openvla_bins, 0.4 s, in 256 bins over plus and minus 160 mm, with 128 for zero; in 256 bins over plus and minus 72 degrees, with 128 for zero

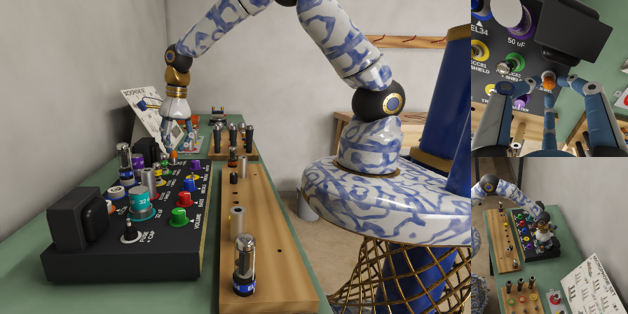R -191 -32 724, -15 94 31, 14 -29 95, 31, tips 0 -23 147, 21 12 147, -20 12 147. Base. Camera 318, 1 -95 -32

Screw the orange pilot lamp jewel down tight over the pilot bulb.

128 144 133 129 125 127 56 128 128 128 128 128 128 128 128 128 128 128 128
